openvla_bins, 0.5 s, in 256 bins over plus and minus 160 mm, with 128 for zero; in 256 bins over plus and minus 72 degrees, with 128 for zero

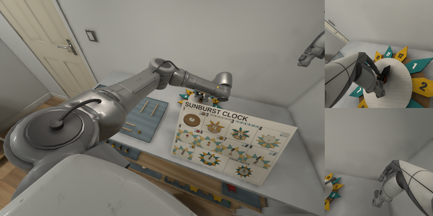R 511 -169 443, -11 59 80, 66 -56 50, 17, tips 16 28 122, 18 74 124, 7 47 80, -11 44 72. L 266 -60 820, 7 69 72, 65 52 -55, 11, tips 16 -31 122, 18 -70 123, 7 -47 74, -11 -45 66. Base. Head 35 48. Camera 1484, 0 -66 -75

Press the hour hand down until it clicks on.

128 128 128 128 128 128 41 128 128 128 128 128 128 128 128 128 128 128 128 128 122 122 131 124 132 29 128 128 128 128 128 129 127 128 131 128 129 130 128 128 128 128 128
